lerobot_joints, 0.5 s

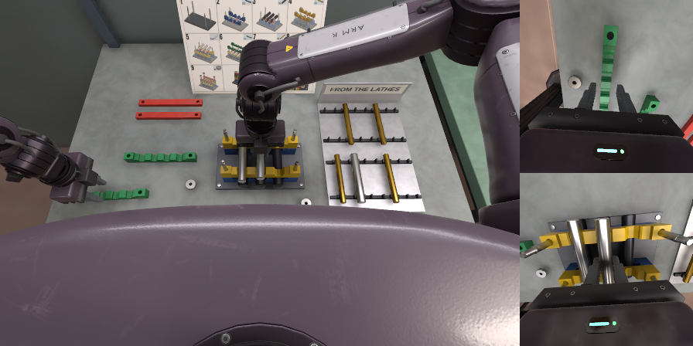R joints 94 10 -116 98 -64 0 -3, 406 1 88, 0 0 -100, 1 -100 0, 21. L joints 94 92 -125 112 -61 -11 19, 311 435 50, 0 0 -100, 100 5 0, 38. Torso joints 841. Base. Head 0 68. Camera 113 3 670, 37 0 -93, 0 -100 0
{"right_j1.pos": 94.1, "right_j2.pos": 9.5, "right_j3.pos": -116.3, "right_j4.pos": 97.8, "right_j5.pos": -63.9, "right_j6.pos": 0.4, "right_j7.pos": -3.0, "right_grip.pos": 19, "left_j1.pos": 94.3, "left_j2.pos": 92.4, "left_j3.pos": -125.4, "left_j4.pos": 111.8, "left_j5.pos": -60.8, "left_j6.pos": -11.3, "left_j7.pos": 19.3, "left_grip.pos": 34, "t1.pos": 840.6, "forward.pos": 0.0, "left.pos": 0.0, "turn_left.pos": 0.0, "pan.pos": 0.0, "tilt.pos": 67.9}

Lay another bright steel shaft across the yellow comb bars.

{"right_j1.pos": 91.5, "right_j2.pos": 8.6, "right_j3.pos": -118.0, "right_j4.pos": 95.6, "right_j5.pos": -62.1, "right_j6.pos": -1.3, "right_j7.pos": -4.2, "right_grip.pos": 0, "left_j1.pos": 94.3, "left_j2.pos": 92.4, "left_j3.pos": -125.4, "left_j4.pos": 111.8, "left_j5.pos": -60.7, "left_j6.pos": -11.3, "left_j7.pos": 19.3, "left_grip.pos": 34, "t1.pos": 840.7, "forward.pos": 0.2, "left.pos": 0.0, "turn_left.pos": 0.0, "pan.pos": 0.0, "tilt.pos": 67.9}
